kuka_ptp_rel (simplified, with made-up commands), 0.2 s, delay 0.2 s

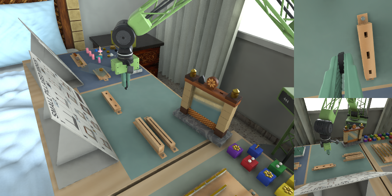R joints 3 49 79 0 52 55, 1000 -55 105, 0 0 -100, 85 53 0, 6. Torso joints 573. Base. Camera 957 686 585, -6 -80 -59, -100 4 4

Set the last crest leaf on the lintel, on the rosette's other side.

PTP_REL {A1 -1.61, A2 -3.49, A3 6.01, A4 -0.13, A5 -2.89, A6 0.83}
GRIP(0.0)
